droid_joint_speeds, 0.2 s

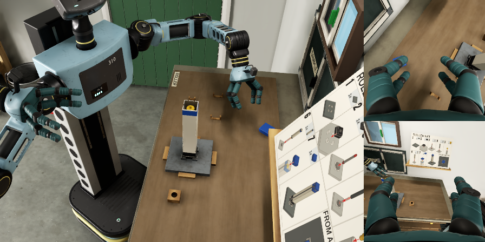R joints 26 60 50 135 -79 89 -81, 352 -298 445, 85 49 -19, 51 -85 12, 112, tips 19 -66 131, 19 66 131, -19 66 131, -19 -66 131. L joints 64 69 -49 108 -93 73 -84, 544 271 175, 47 -33 -82, -49 -87 7, 62, tips 18 39 131, 19 -40 131, -19 -39 131, -19 39 131. Torso joints 629. Base. Camera 919 -571 993, -44 55 -71, 79 62 -1

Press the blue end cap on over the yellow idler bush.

[0.00, 0.00, 0.00, 0.00, 0.00, 0.00, 0.00, 0.00, 0.000, 0.000, 0.000, 0.000, 0.000, 0.000, 0.000, 0.000, 0.000, 0.000, 0.000, 0.000, -0.05, -0.25, -0.22, -0.49, -0.56, -0.03, 0.36, 0.45, 0.000, 0.000, 0.000, 0.000, 0.000, 0.000, 0.000, 0.000, 0.000, 0.000, 0.000, 0.000, 0.000, 0.000, 0.000, 0.00]
